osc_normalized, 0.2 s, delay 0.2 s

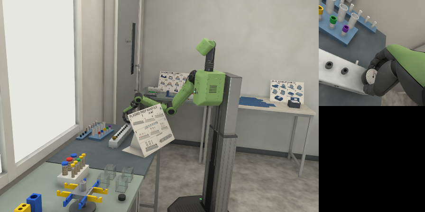R 558 -352 83, -15 -1 -99, 80 -58 -12, 37, tips 15 21 124, 23 73 125, 6 73 125, -10 43 55. Base. Camera 856 1863 803, -23 -94 -25, -97 23 6

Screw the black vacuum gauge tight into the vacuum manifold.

[-0.004, -0.001, 0.001, 0.068, -0.077, -0.205, 0.53, 0.004, 0.009, -0.003, 0.000, 0.000, 0.000, 0.000, 0.000, 0.000, 0.000, 0.000, 0.000, 0.000, 0.000, 0.000]
